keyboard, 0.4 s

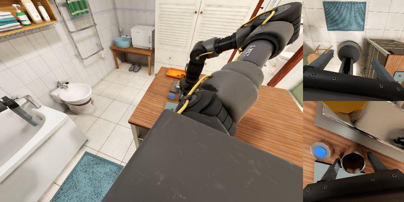R 228 505 534, 0 100 0, 98 0 22, 78. L -354 258 121, 0 100 0, 52 0 86, 110. Base. Head -59 46. Camera 542, 0 72 70, 100 0 0

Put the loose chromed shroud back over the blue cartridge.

R> f1 w1 x58
